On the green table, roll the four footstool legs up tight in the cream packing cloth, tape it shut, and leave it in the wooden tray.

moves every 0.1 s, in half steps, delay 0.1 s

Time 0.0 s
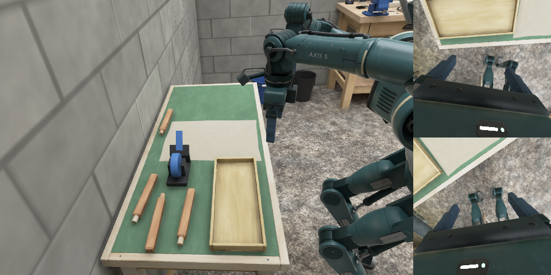C535 R565609479499600499535501594110e604586535 L538610408500600501535499594110e586551349

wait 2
L499498494
L498496486500500502500
L495492479
L495490470501498504500e516500483
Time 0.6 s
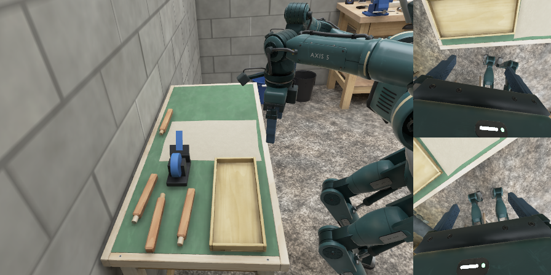C535 R565609479499600499535501594110e604586535 L537609406499600501535499594110e587551348

L494488462501498504500e523500478
L495486454501500504500e526504474
L493486446503500504500e528508469
L495488440503500506500e531512465
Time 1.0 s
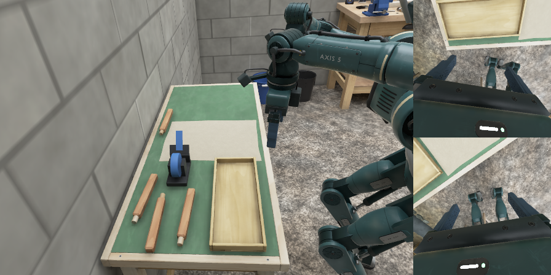C535 R565609479499600499535501594110e604586535 L536607397496600502534500594110e591552343

L498488436503500506500e534516462
L500490433503500506500e534520460
L501494431505502503500e536526458
L505500430507504503500e534532458
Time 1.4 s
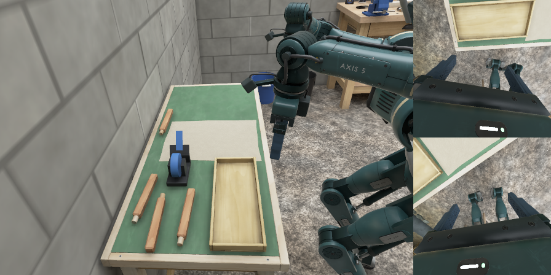C535 R565609479499600499535501594110e604586535 L535604383492600505534498594110e598555335

L507506432507506503500e534538456
L510512438507508503500e530542459
L511520442508510501500e528550461
L510526450510514500500e521554466
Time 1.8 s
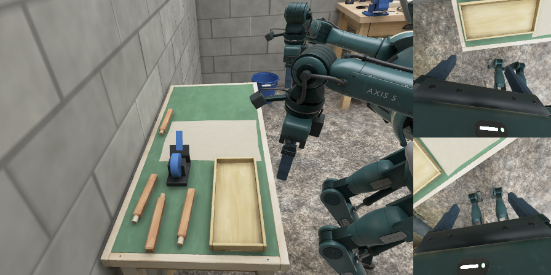C535 R565609479499600499535501594110e604586535 L537605371490599510538494592110e605564325

L510530460510516500500
L507534470510520500500
L505540481508524501500e500564478
L503542493508528501500e491566483
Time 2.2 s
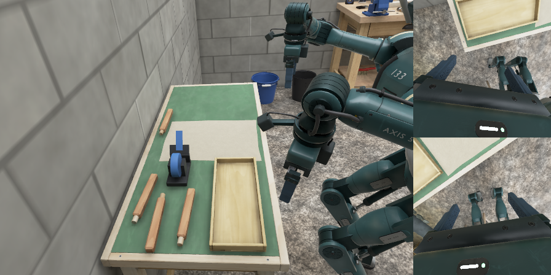C535 R565609479499600499535501594110e604586535 L539612361492598520551487585110e609576318

L501540508508532501500e486566488
L497538519509534503500e475564496
L492536528507538503500e468562501
L490532536505540505500e460550506
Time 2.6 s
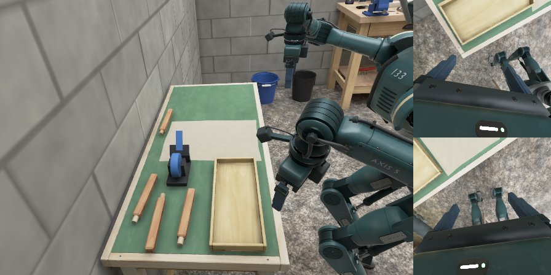C535 R565609479499600499535501594110e604586535 L539621363496596528570483569110e606590316

L489528542503542506500e457542513
L487524549503544506500e454538517
Re502500500 L486522553501546504500e449528522
L486516553499544504500e451518524
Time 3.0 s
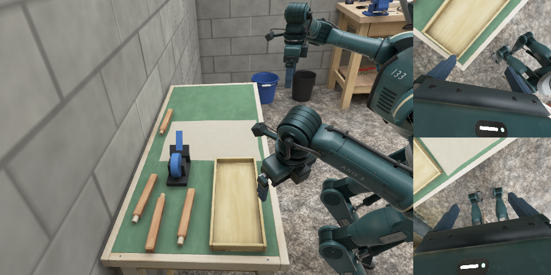C535 R565609479499600499535501594110e604586535 L536627372502595531589484543110e597600319

Re500502500 L487510557497546507500e450508528
L486508555495546507500e450502528
Re500502500 L487502549493542509500e456494529
Re500502500 L489498544491540509500e460486529
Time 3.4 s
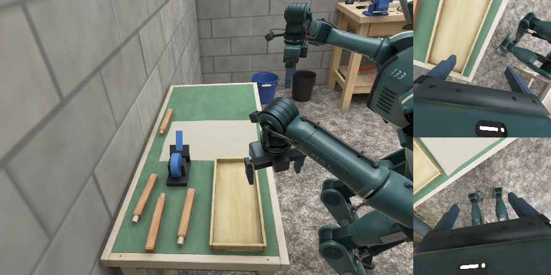C535 R565609479499600499535501594110e604586535 L533629383507596527599489512110e586602325

L490494540489538510500e464482530
L489490534489536508500e468478529
L491488530489532508500e472476527
L492486524487530508500e477470524
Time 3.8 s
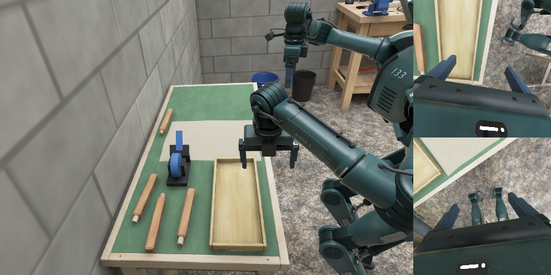C535 R565609479499600499535501594110e604586535 L531628392507598518599496485110e578599331

L493486521487526508500e479470524
L493486517487524508500e485474519
L492488513489520506500e485480519
L493488509491516506500e488480516
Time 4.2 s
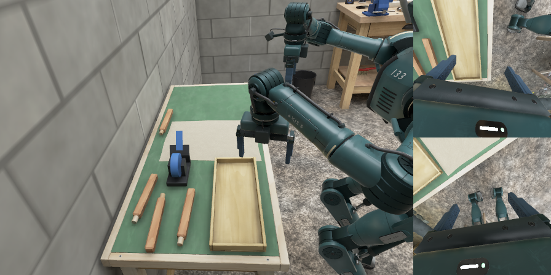C535 R565609479499600499535501594110e604586535 L530625396503600507594499467110e573593336

L495490507491512506500e494480511
L497490505493510505500e497480509
L496492503494508503500
L498496500496506501500
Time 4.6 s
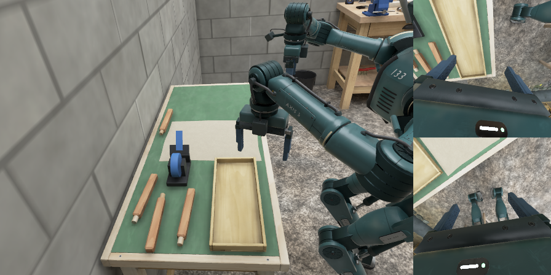C535 R565609479499600499535501594110e604586535 L529623397500600501591500458110e572588339

hold
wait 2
R500500498498500500500
R501500494496500501500
R504502487492502499500e503496504
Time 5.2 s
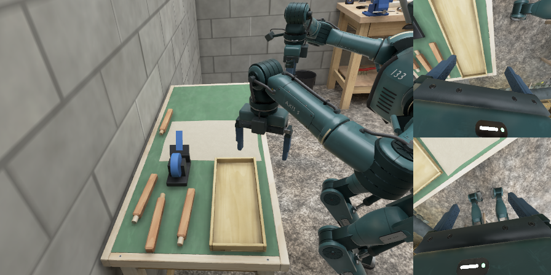C535 R565609479499600499535501594110e604587535 L528622397500600500590500457110e571588340

R505502479488504498500e507494509
R508500472482504499500e508494511
R511498466477506498500e508498513
R514496459473508496500e510496515
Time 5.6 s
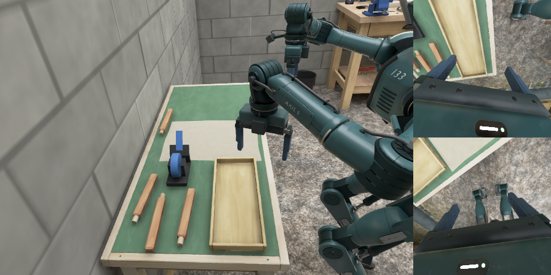C535 R566609475500599490537509593110e605586537 L528623397500600500590500457110e571588340

R515494453469510495500e513498518 L500500500
R518488449465512493500e513498518
R523482444460514490500e513498518
R525476441457516487500e518494522
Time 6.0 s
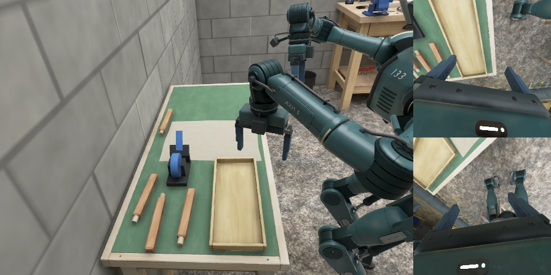C535 R570608465502595468544528585110e608585540 L528622397500600500590500457110e571588340

R527466439452520481500e518496522
R527454439450524478500e520496523
R523446442449526474500e522496525
R519436444446530468500e522496525
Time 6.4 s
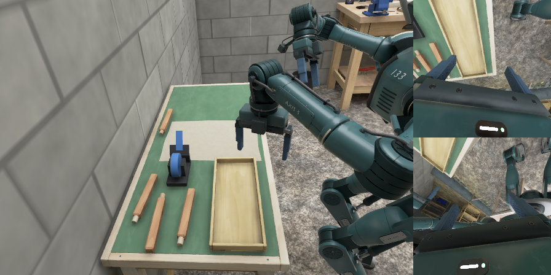C535 R575601452506578438560547565110e611584545 L528622397500600500590500457110e571588340

R515426451443534462500e524498526
R506420463443536458500e529498530
R496416474442538453500e529500528
R484412486441540449500e531498528
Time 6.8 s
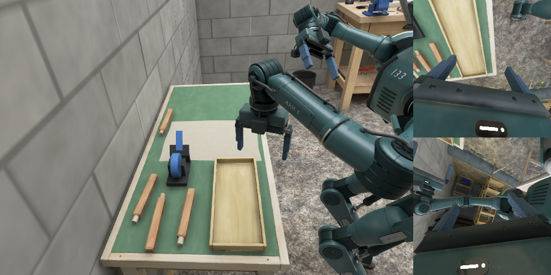C535 R578585442504546411584547528110e617583550 L528622397500600500590500457110e571588340

R470416501441542445500e530498526
R456422517442544442500e530500526
R445432533444546438500e533502527
R437446549444548438500e535502527
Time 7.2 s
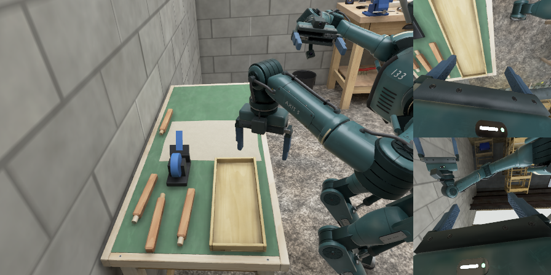C535 R572568442484506401598510485110e623582556 L528622397500600500590500457110e571588340

R429464564443550436500
R426484581445552434500
R427506591447552434500
R434526597451552437500e533502519
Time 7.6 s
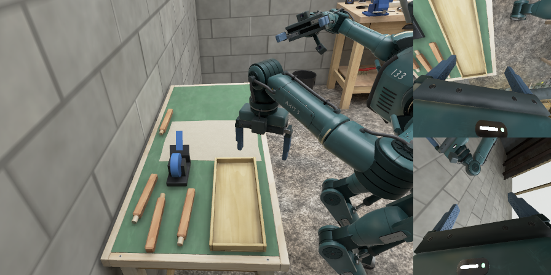C535 R558560455447484417578453459110e631582561 L528622397500600500590500457110e571588340

R444546604453552437500
R455566610455554436500
R471578610460554440500
R486586605465552443500
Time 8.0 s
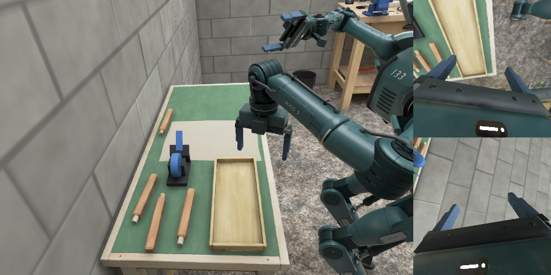C535 R546569478414493449529412462110e638583565 L528622397500600500590500457110e571588340

R502592601469552446500
R517596594472550450500
R530596588476550451500
R541594583481546454500
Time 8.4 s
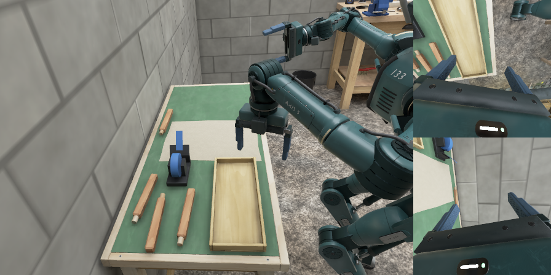C535 R546588499404522483481403484110e645584568 L528622397500600500590500457110e571588340

R550584573483542458500e528498508
R552576563486540462500
R553566552490536465500
R554556544493530471500
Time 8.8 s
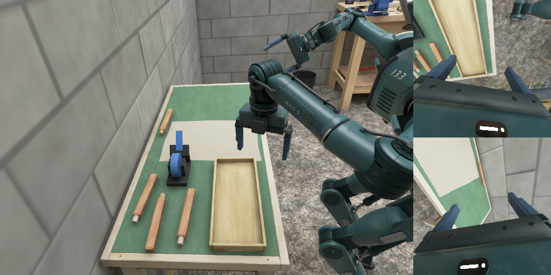C535 R556607515414550508451413509110e650584570 L528622397500600500590500457110e571588340

R549546539494526475500
R543538530497522478500
R534528521499518482500
R527520516498512488500
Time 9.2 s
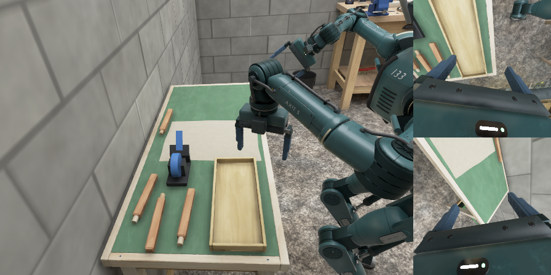C535 R567617523428566521438425524110e653585571 L528622397500600500590500457110e571588340

R516512510499506492500
R509506505499504496500
hold
hold
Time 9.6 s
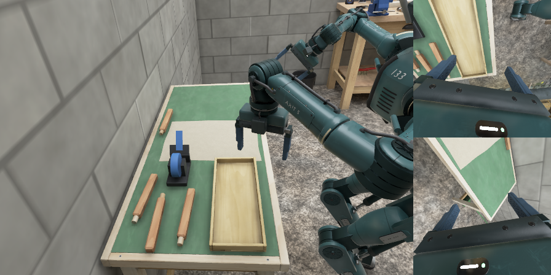C535 R571620526434571525435429528110e654586571 L528622397500600500590500457110e571588340

hold
R498498500 L500498500
R498488500e500482500 L500488500e500488500
R500472498e500466500 L500472500e500470500
R502458498e500456500 L500458500e502458500
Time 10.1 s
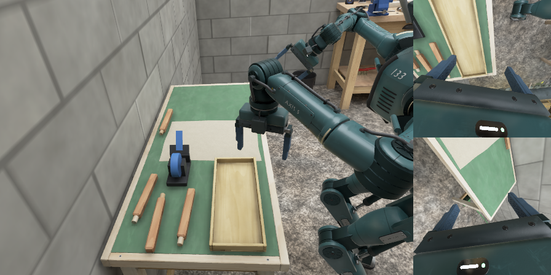C535 R571619526434571525435429528110e654584571 L528621397500600500590500457110e571587340

R502456500e500458500 L500454500e500458500
R500460502e500458500 L500460502e500458500
R498474502e500472500 L500476500e502470498
hold
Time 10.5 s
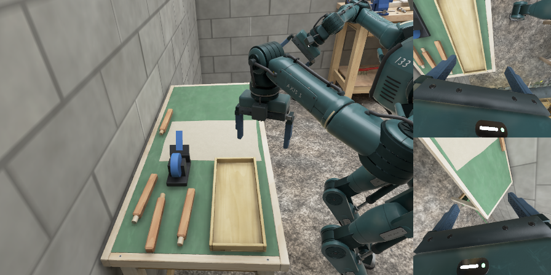C535 R571610526434571525435429528110e654575571 L528612398500600500590500457110e571578340

R500500500
hold
hold
hold
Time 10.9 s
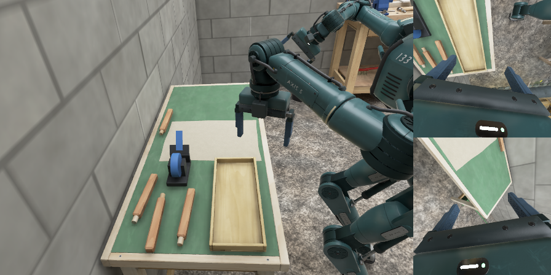C535 R571609526434571525435429528110e654574571 L528611397500600500590500457110e571576340

B505498503
B514495508
B526491515
B537488521
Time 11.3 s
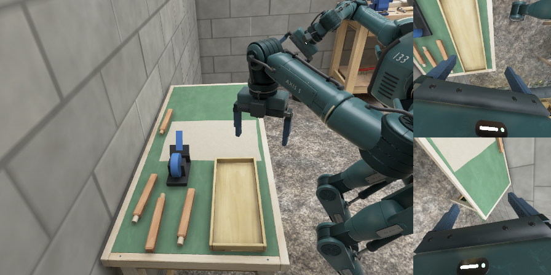C535 R567609527433571524435429527110e651574572 L526611398500600500591500458110e570576340

B547485526
B553483529
B559481533
R498502500 B562480535
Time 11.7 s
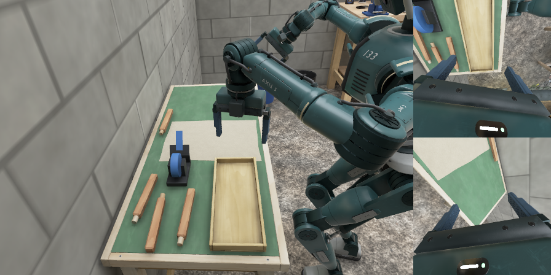C535 R543609532432571519433429522110e626574583 L513611400500600500594500465110e562576346

B563480536
L500500500 B561481535
B558482533
B553483530
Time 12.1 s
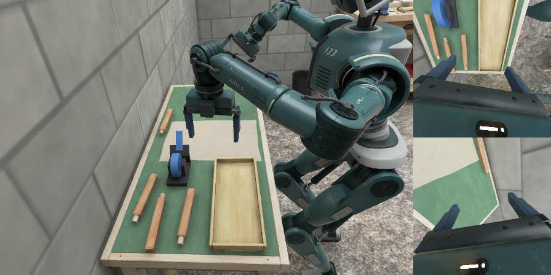C535 R511609536430571511431429515110e588574596 L495611402500600500597500476110e550576353

B546485526
B537488521
B526491515
B515495509
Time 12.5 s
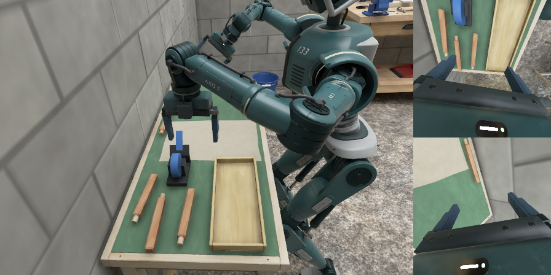C535 R489609537430571506430429510110e559574602 L482611402500600500598500483110e540576357

hold
hold
hold
hold
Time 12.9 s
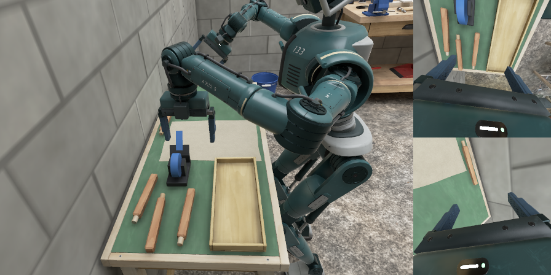C535 R486609536429571505430429509110e553574603 L481611401500600500599500484110e539576358

hold
hold
hold
R483518495499500492460 L478520503500500500460
R464538490499500484460 L457544507500500500460
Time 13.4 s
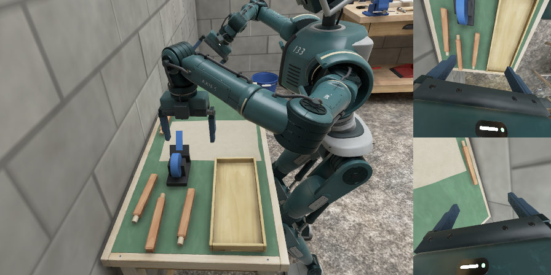C535 R486609537429571505430429509110e554574603 L481611402500600500599500484110e539576358

R445558486498500476460 L437566510500500500460
R437566484498500472460 L425574512500500500460
R432568482497500470460 L421578513500500500460
R432570482497498470466 L419578513500500502464
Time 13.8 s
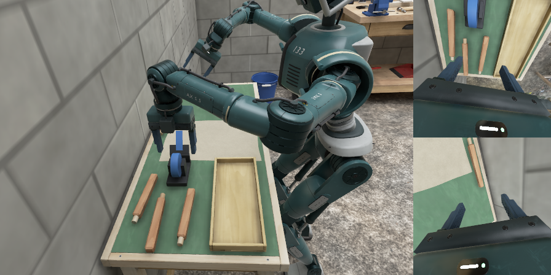C535 R476620534442581505419442510078e544576597 L469623404501600500599499484080e531579363

R432572482499498470500 L419580511e447520551
R432570482499500470500 L419578513
R432568480497500470500 L421576513
R432568482497500470500e441526422 L427570512
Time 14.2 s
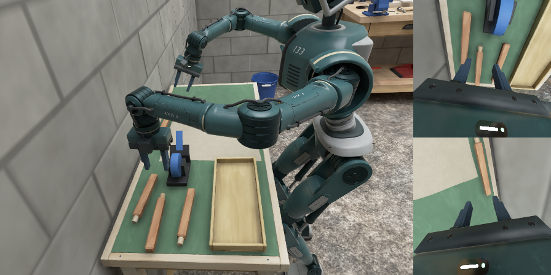C535 R461635530462593503408462510044e530580586 L452640406501600500599499484044e519584374

R434566482498500472500 L441556509
R441558485498500476500 L459538507
R455546487499500480500 L476518504
R468530491500500486500 L492506501
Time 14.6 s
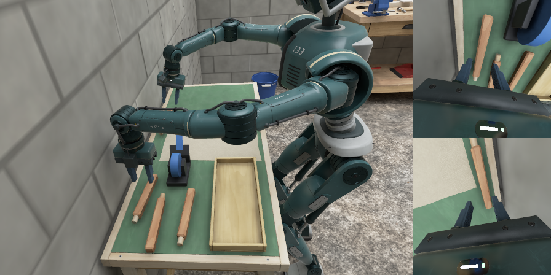C535 R448649526483599501402483511044e519587568 L440653408501600500599499484044e511591387

R483514497
hold
hold
R500500500
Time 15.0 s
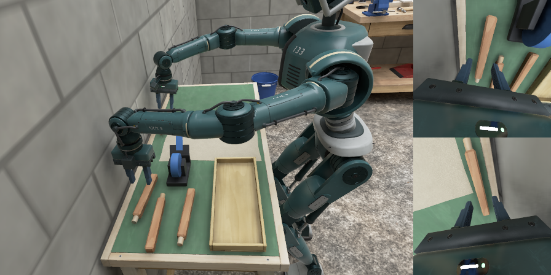C535 R443653525490599501401490511044e515591560 L439654408500600500599500484044e511591388

R500504498 L500502500
R499522494 L502522500500498500500
R499544492500498500500 L502544500
R496554490 L502556500
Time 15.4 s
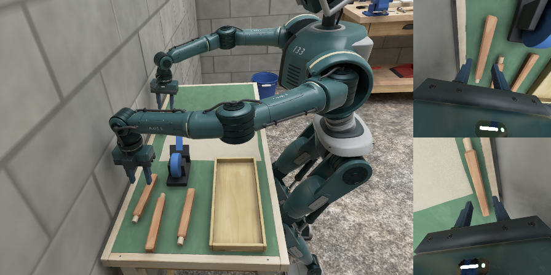C535 R444655525489599501401489511044e515591559 L439655408500600500599500484044e511592388

R498552488500498500500 L502552500
R499542492 L502544500
R500532498 L502532500
R498516500 L500516500
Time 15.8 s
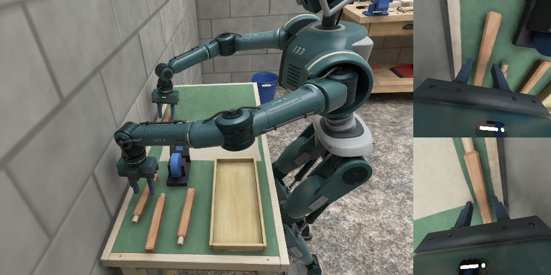C535 R443666523490599501401490509044e515597556 L439666408500600500599500485044e511598389

hold
hold
R500500500500500500460 L500500500500498500460
R500500500500500500460 L500500500500498500460
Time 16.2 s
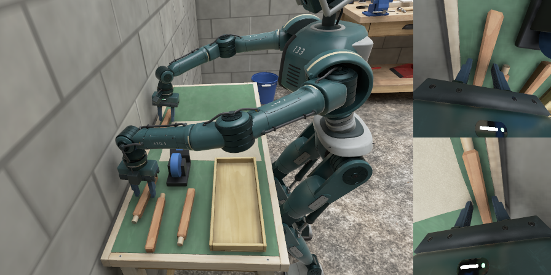C535 R443668523489599501401489509044e515599555 L439668408500600500599500485044e511599390

R500500500500500500461 L500500500500500500460
L500500500500500500467
hold
hold
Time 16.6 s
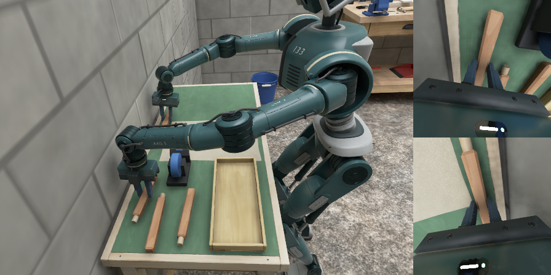C535 R443668523489599501401489509023e515599555 L439668408500600500599500486024e511599390

hold
hold
R502474500 L500472500e503476493
R506450499 L502440502e502464488
R530440499e508458539 L513416508e510456474
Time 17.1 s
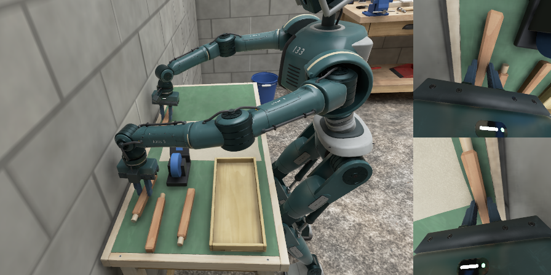C535 R443664523489599501401489509023e515598556 L439665408500600500599500486023e511597389

R561452498500500498500e518458560 L524412512
R583464497499500496500 L531404517
R594474495 L538404522
R599480496499498494500 L547412529
